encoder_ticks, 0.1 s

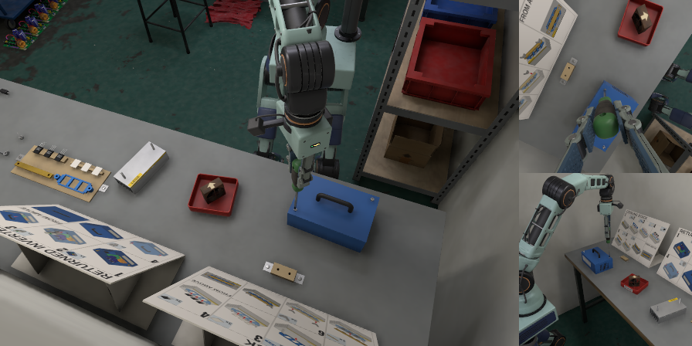R joints 21 33 41 72 -21 82 -104, 578 42 248, 0 0 -100, -84 -54 0, 30. Torso joints 281. Base. Camera 976 63 875, -52 -14 -84, -18 98 -5
2289,2422,2520,2873,1807,2983,860,30,281,0,0,2048

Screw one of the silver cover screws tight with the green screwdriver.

2320,2433,2568,2880,1784,2983,631,0,280,0,0,2048
